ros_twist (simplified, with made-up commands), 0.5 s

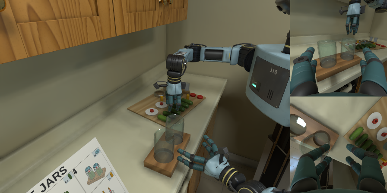R 455 -115 185, 0 -12 -99, 6 -99 12, 39, tips 18 -29 131, 19 26 131, -19 27 131, -19 -27 131. L 406 129 137, 53 -85 0, -85 -53 0, 112, tips 19 66 131, 19 -66 131, -19 -66 131, -19 66 131. Base. Camera 576 637 622, 1 -89 -46, -100 0 -3

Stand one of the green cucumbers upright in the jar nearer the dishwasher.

right_twist: {linear: {x: 0.003, y: -0.058, z: -0.030}, angular: {x: -0.14, y: 0.02, z: -0.69}}
right_gripper: {position: 0.036}
right_thumb: {thumb_x: 0.000, thumb_y: 0.004, thumb_z: 0.001}
right_index: {index_x: 0.000, index_y: 0.007, index_z: 0.001}
right_middle: {middle_x: 0.000, middle_y: 0.007, middle_z: 0.001}
right_ring: {ring_x: 0.000, ring_y: -0.007, ring_z: 0.001}
left_twist: {linear: {x: 0.000, y: 0.000, z: 0.000}, angular: {x: 0.00, y: 0.00, z: 0.00}}
left_gripper: {position: 0.112}
left_thumb: {thumb_x: 0.000, thumb_y: 0.000, thumb_z: 0.000}
left_index: {index_x: 0.000, index_y: 0.000, index_z: 0.000}
left_middle: {middle_x: 0.000, middle_y: 0.000, middle_z: 0.000}
left_ring: {ring_x: 0.000, ring_y: 0.000, ring_z: 0.000}
cmd_vel: {linear: {x: 0.000, y: 0.000}, angular: {z: 0.000}}
